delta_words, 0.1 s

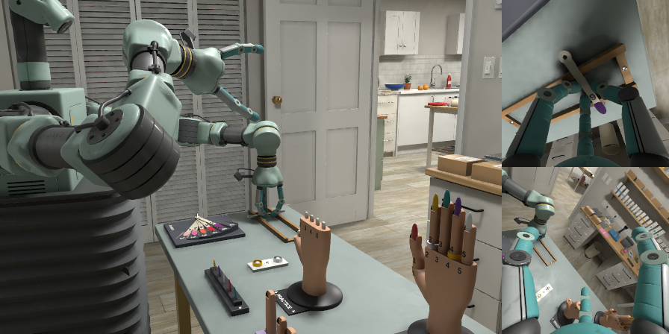R -22 23 915, 65 29 71, 76 -13 -64, 142, tips 0 -82 147, 71 41 147, -71 41 147. L 41 419 1253, 0 100 0, -37 0 93, 16, tips 0 18 147, 13 -8 147, -12 -8 147. Base. Camera 1201, -1 21 98, 100 3 0

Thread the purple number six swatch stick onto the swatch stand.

R right 0 tipaway 0 L right 0 close 16t500495498i497502498m502502498 B500500500
